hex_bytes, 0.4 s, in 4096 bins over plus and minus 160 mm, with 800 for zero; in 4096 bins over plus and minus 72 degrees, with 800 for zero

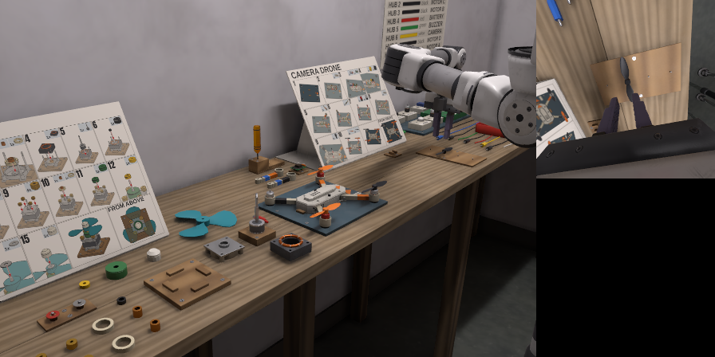R 518 433 1486, -1 100 -1, 71 0 -70, 23. Base. Camera 504, 0 36 93, 100 0 0

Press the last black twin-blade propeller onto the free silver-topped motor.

8848218D1800800800C95800800800
